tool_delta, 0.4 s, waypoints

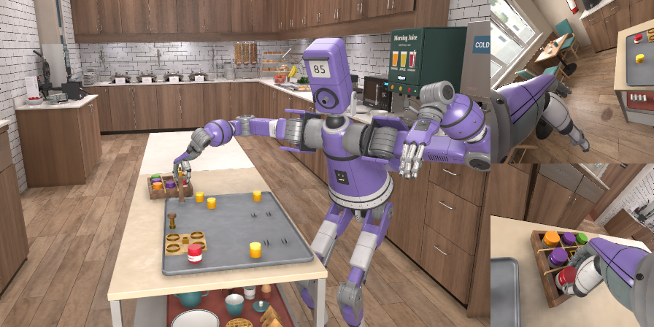R -287 563 1784, 0 100 0, -84 0 54, 33, tips 16 22 124, 24 70 125, 6 70 126, -10 42 56. L 457 332 1119, 0 100 0, 65 0 76, 96, tips 15 12 123, 21 -106 124, 4 -106 125, -13 -107 122. Base. Camera 632, 0 27 96, 100 2 0

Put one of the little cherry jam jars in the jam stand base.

R500500509500499499501t500499500i500502500m500501500r500499500 L500500500 B500500500
